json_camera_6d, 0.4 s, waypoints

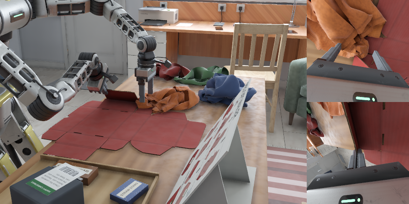R -196 -46 1440, 17 48 86, -22 87 -44, 2. L -28 -28 1435, -1 94 35, -29 34 -90, 96. Base. Camera 534, 1 -93 -35
{"right": {"position": [-0.196, -0.046, 1.440], "rotation": [0.959, 0.116, -0.259, -0.225, 0.868, -0.444], "gripper": 0.002}, "left": {"position": [-0.028, -0.028, 1.435], "rotation": [0.956, 0.111, -0.272, -0.294, 0.335, -0.895], "gripper": 0.096}, "base": [0.000, 0.000, 0.000]}

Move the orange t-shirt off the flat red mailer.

{"right": {"position": [-0.196, -0.046, 1.440], "rotation": [0.959, 0.115, -0.260, -0.224, 0.867, -0.445], "gripper": 0.000}, "left": {"position": [-0.028, 0.003, 1.446], "rotation": [0.956, 0.110, -0.273, -0.294, 0.336, -0.895], "gripper": 0.096}, "base": [0.000, 0.000, 0.000]}
